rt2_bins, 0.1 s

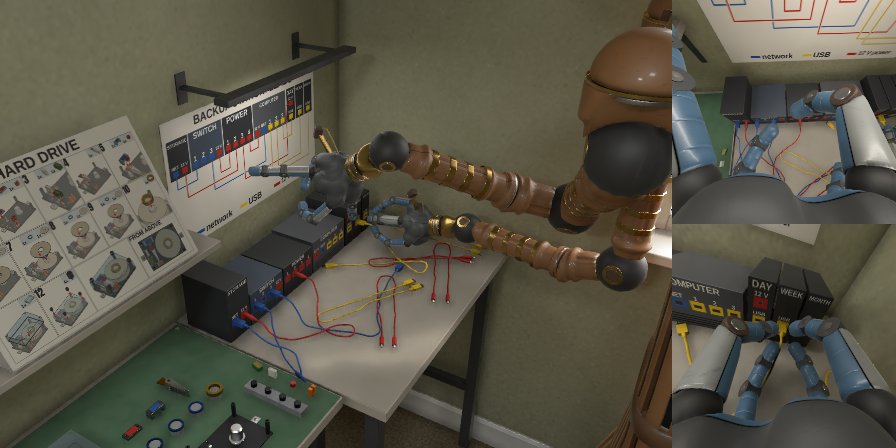R 767 -298 76, 98 -1 -20, -11 -86 -51, 29, tips 0 -24 179, 24 0 179, 0 24 179, -24 0 179. L 761 97 325, 80 -5 -59, 38 -73 57, 30, tips 0 25 163, 146 0 157, 0 -25 163, -146 0 158. Base. Camera -11 1209 1011, 45 -74 -49, -85 -52 0

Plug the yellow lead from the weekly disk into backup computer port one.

0 122 130 141 131 131 128 200 128 128 128 128 128 128 128 128 128 128 128 128 129 127 129 128 128 128 216 128 128 128 128 128 128 128 128 128 128 128 128 128 128 128
